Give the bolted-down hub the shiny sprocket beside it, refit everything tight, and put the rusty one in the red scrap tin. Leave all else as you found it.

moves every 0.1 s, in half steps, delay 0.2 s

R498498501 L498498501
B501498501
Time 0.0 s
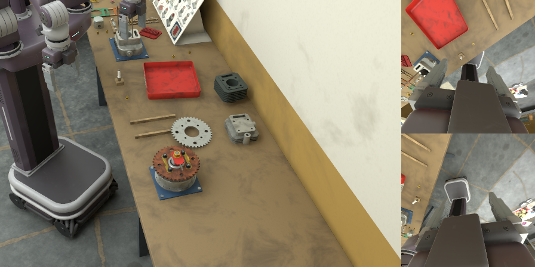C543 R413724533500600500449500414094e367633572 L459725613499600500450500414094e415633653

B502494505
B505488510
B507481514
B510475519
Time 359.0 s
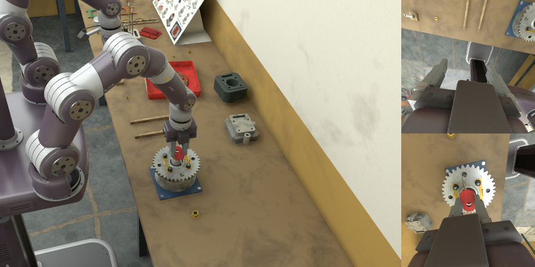C543 R506764500500600502405501469031e470654472 L447725555500600500532500405094e396630528

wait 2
R499502498
R498506496
R498508496
R497508499
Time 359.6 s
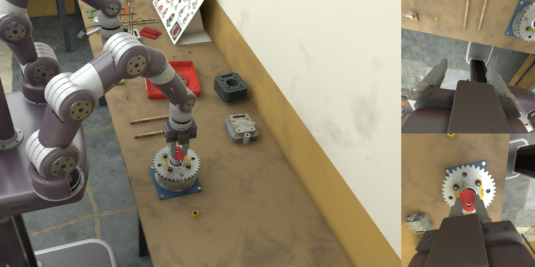C543 R506765500500600502405501469031e470655472 L447725555500600500532500405094e396630528

R497508499
R499510498
R499510498
R497508499
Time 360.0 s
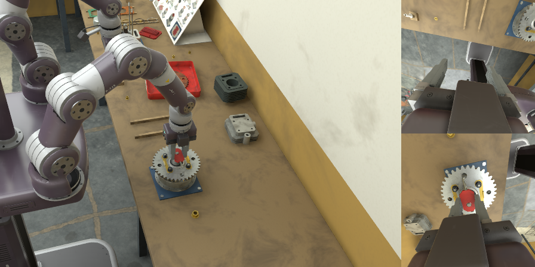C543 R506768500500600501405501469031e471656473 L447725555500600500532500405094e396630528

R497508499
R499508498
hold
hold
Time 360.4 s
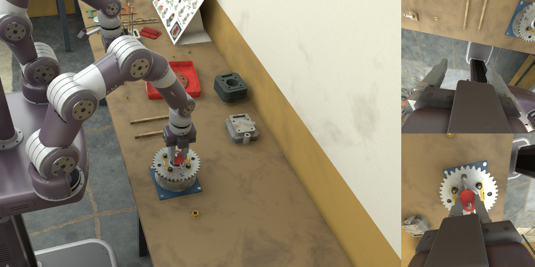C543 R506770500500600502405501469031e472657474 L447725555500600500532500405094e396630528

R499500498500500500510
R497500499500500500509
hold
R499498498
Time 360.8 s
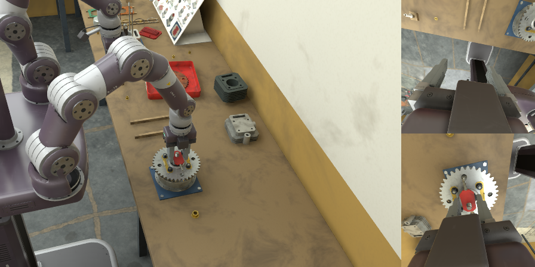C543 R506770500500600502405501469040e472658474 L447725555500600500532500405094e396630528

R499496498
R499488498
R499478498
R497464499
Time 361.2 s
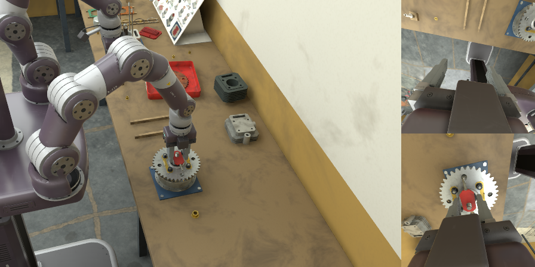C543 R506768500500600502405501469040e472657474 L447725555500600500532500405094e396630528

R501456493500494500492
R522462464500462500500
R550474434499428498500
R563486416499408498500
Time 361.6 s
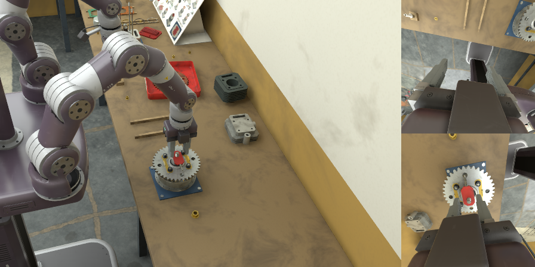C543 R510760495500600502413501451032e470652469 L447725555500600500532500405094e396630528

R567498410500400500500
R562512415500396500500
R556524425499394498500
R539550444498394496500
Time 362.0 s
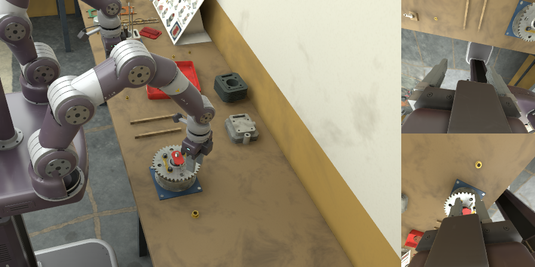C543 R524761477500600502471502404032e477654460 L447725555500600500532500405094e395630528

R523576466498396496500
R511594486499400498500
R503598496499410498500
R497578499499438498500
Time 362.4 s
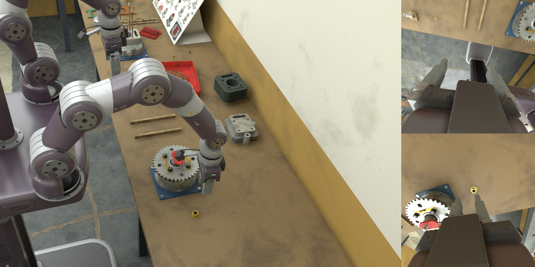C543 R529778471499600501545502411032e487664458 L447725555500600500532500405094e395630528

R496552500499470498500
R496526500499490498500
hold
hold
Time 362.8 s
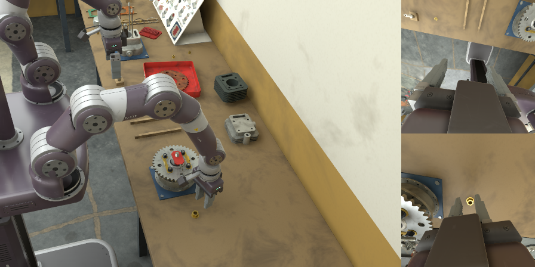C543 R529788471499600500563501423032e491673459 L447725555500600500532500405094e395630528

hold
hold
R486510489
R473524478
R470530477
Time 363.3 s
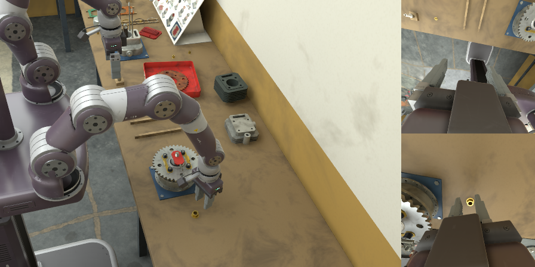C543 R528789470500600500563501423032e491674459 L447725555500600500532500405094e396630528

R474530480
R485528488
R494522496
R498512501
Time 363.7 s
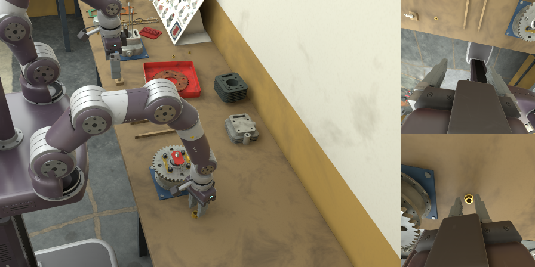C543 R523795466500600500563501422032e492677457 L447725555500600500532500405094e396630528

hold
hold
R497498499500500500468
hold
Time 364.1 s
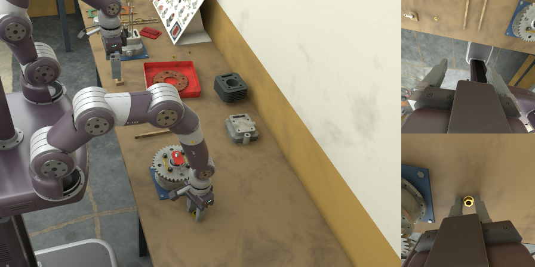C543 R523798466500600500563500422032e493678458 L447725555500600500532500405094e395630528

hold
hold
hold
hold
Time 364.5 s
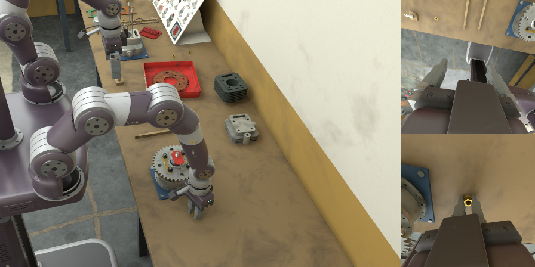C543 R523798466500600500563501422018e493678458 L447725555500600500532500405094e396630528

R499474498
R499446498
R497414499
R497388499500500500500
R500376500
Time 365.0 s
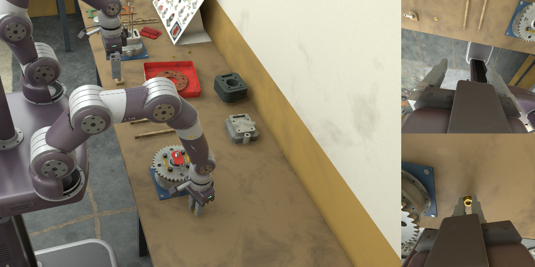C543 R523784466500600501563500422018e489670456 L447725555500600500532500405094e395630528

R497380504500492500500
R489404522500454500500
R480434539499416503500
R476464550499394503500
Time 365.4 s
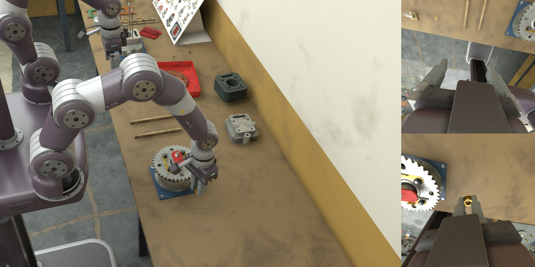C543 R521761469501600501580500440018e478653455 L447725555500600501532500405094e396630528

R474486556500386500500
R474498556502386499500
R474500554503386501500
R471498553503386501500
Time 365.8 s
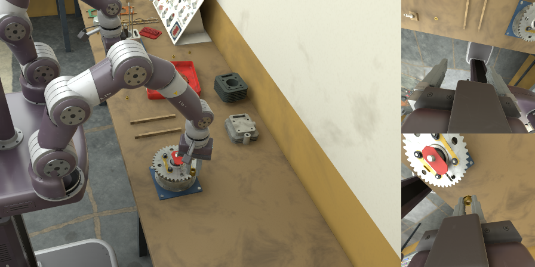C543 R516758479500600500600500510018e473650460 L447725555500600500532500405094e396630528

R473498552502386499500
R474498554502386499500
R474498554500386500500
R474500551500390500500
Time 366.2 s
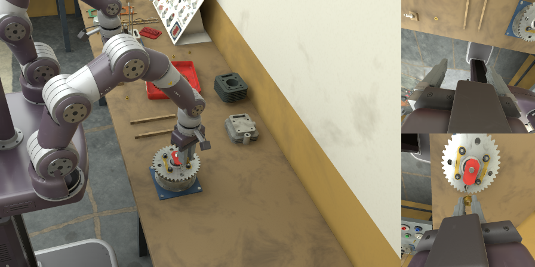C543 R510758493500600500547500588018e470651466 L447725555500600501532500405094e396630528

R477506548502398499500
R483518533503428501500
R488528517501462502500
R496520505500484500500
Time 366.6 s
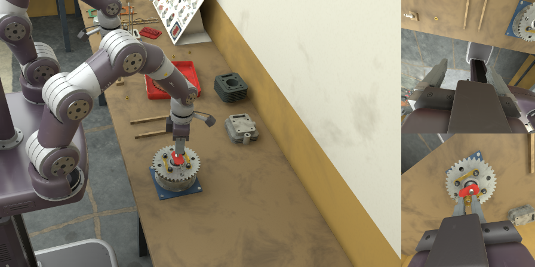C543 R506761502500600500484500599018e469653472 L447725555500600500532500405094e396630528

hold
R499498498502500499500
R497498499
hold
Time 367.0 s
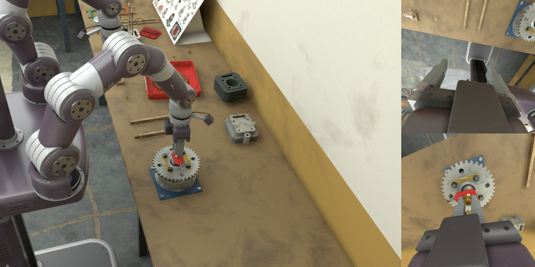C543 R506763502500600500480500598018e469654473 L447725555500600500532500405094e396630528

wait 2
R499500498
R497502499
R497504499
R497508499
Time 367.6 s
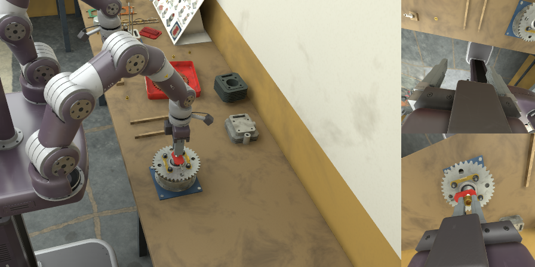C543 R505764502500600501480500598018e469654473 L447725555500600500532500405094e396630528

R497508499
R498508496
R498508496
R497508499
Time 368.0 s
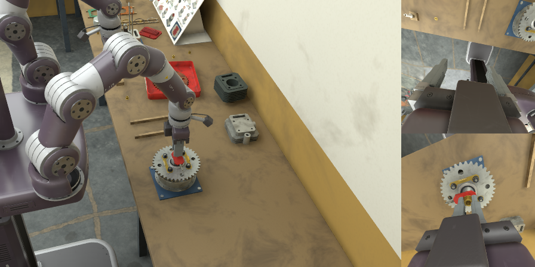C543 R505765503500600501480500598018e470655474 L447725555500600500532500405094e396630528

R497504499
hold
hold
R497504499500528500500
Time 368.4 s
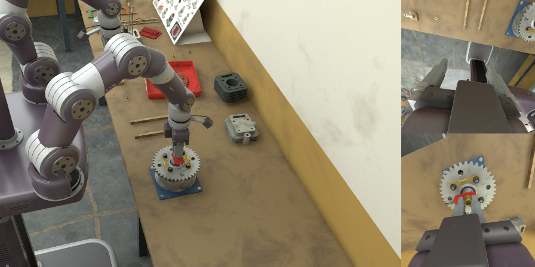C543 R505766502500600501480499598018e470656474 L447725555500600500532500405094e396630528

R497504499500558500500
R497504499500584500500
R497502499500606500500
R497502499500614500500
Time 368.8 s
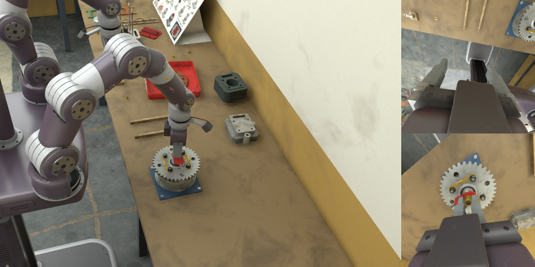C543 R505766502500600501519499598018e470656474 L447725555500600500532500405094e396630528

R497502499500616500500
R497502499501618502500
R497502499501616502500
R497502499500616500500
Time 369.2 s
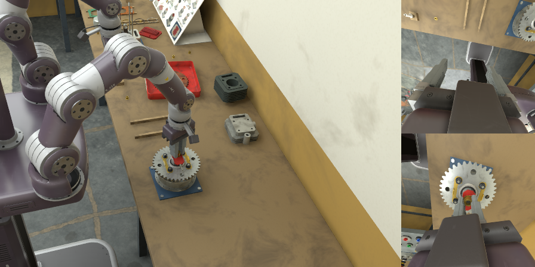C543 R505767502500600501587499549018e470656474 L447725555500600500532500405094e396630528

R497502499501616502500
R497502499501616502500
R497502499501616502500
R497500499501618502500
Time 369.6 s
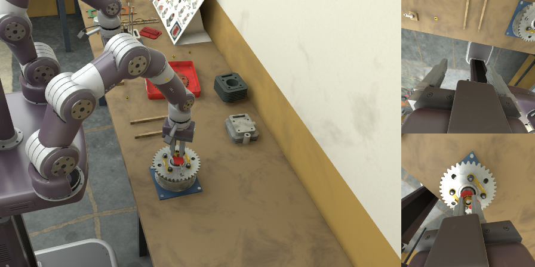C543 R505767502501600501589500454018e470656474 L447725555500600500532500405094e396630528

R497500499501618502500
R497500499501616502500
R497500499501614502500
R497500499501616502500
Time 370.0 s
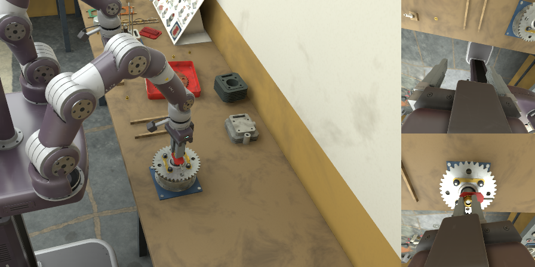C543 R505767502501600501521501402018e470656474 L447725555500600500532500405094e396630528

R497500499501616502500
R497500499500614500500
R497500499500614500500
R497500499501616502500
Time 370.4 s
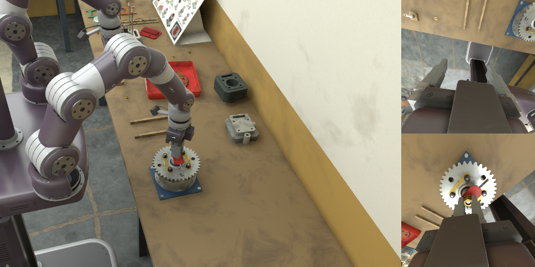C543 R505767502501600500447501415018e470656474 L447725555500600500532500405094e396630528

R497498499500616500500
R497498499500614500500
R497498499500610500500
R497498499500592500500
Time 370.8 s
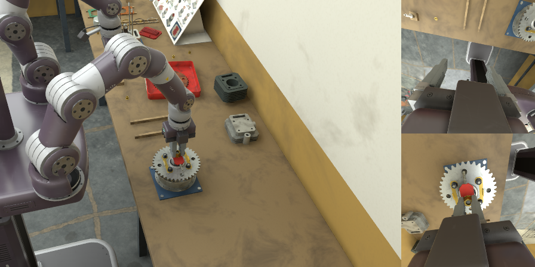C543 R505767502500600500401500486018e470656474 L447725555500600500532500405094e396630528

R497498499500566500510
R497498499500536500500
hold
hold
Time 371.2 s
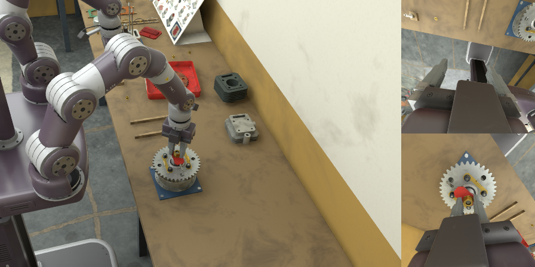C543 R505767502500600500407500537028e470656474 L447725555500600500532500405094e396630528

R499498498500494500500
R499498498500472500500
R499498498500446500500
R499498498502418499500
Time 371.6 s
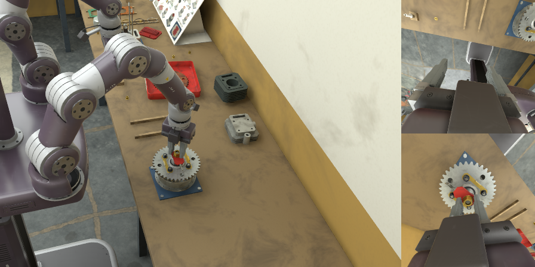C543 R505767502500600500404500529028e470656474 L447725555500600500532500405094e396630528

R499500498502396499500
R499500498500388500500
R497498499500386500500
R497498499500386500500
